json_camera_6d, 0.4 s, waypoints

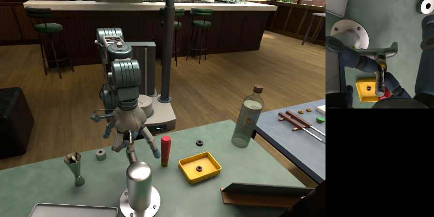R -111 125 666, -4 84 54, 42 -48 77, 17, tips 0 -18 127, 103 0 153, 0 18 128, -102 0 153. Base. Camera 1556, 4 -84 -55
{"arm": {"position": [-0.111, 0.125, 0.666], "rotation": [-0.907, -0.260, 0.332, 0.420, -0.480, 0.771], "gripper": 0.017, "thumb": [0.000, -0.018, 0.127], "index": [0.103, 0.000, 0.153], "middle": [0.000, 0.018, 0.128], "ring": [-0.102, 0.000, 0.153]}, "base": [0.000, 0.000, 0.000]}

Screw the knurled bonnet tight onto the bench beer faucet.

{"arm": {"position": [-0.110, 0.105, 0.653], "rotation": [-0.907, -0.260, 0.332, 0.420, -0.480, 0.771], "gripper": 0.030, "thumb": [0.000, -0.025, 0.128], "index": [0.120, 0.000, 0.141], "middle": [0.000, 0.025, 0.128], "ring": [-0.119, 0.000, 0.142]}, "base": [0.000, 0.000, 0.000]}
